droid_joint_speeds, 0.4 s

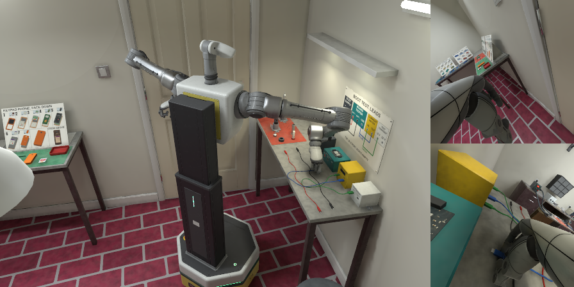R joints 46 73 -84 90 -98 89 4, 372 -482 801, -2 -4 -100, -90 -43 3, 7, tips 17 34 120, 19 66 121, 7 47 72, -11 44 63. L joints 79 107 -117 142 -116 93 1, 203 499 982, 4 9 -100, 58 -81 -5, 15, tips 16 -29 122, 18 -73 124, 7 -47 80, -11 -43 71. Torso joints 790. Base. Camera -1066 -830 1894, 68 50 -53, 57 -82 -5

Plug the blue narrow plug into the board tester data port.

[0.00, 0.00, 0.00, 0.00, 0.00, 0.00, 0.00, 1.00, 0.004, 0.042, -0.012, 0.006, -0.038, -0.016, 0.000, 0.003, -0.005, 0.000, 0.003, -0.005, 0.00, 0.00, 0.00, 0.00, 0.00, 0.00, 0.00, 0.86, 0.000, 0.000, 0.000, 0.000, 0.000, 0.000, 0.000, 0.000, 0.000, 0.000, 0.000, 0.000, 0.000, 0.000, 0.000, 0.000]
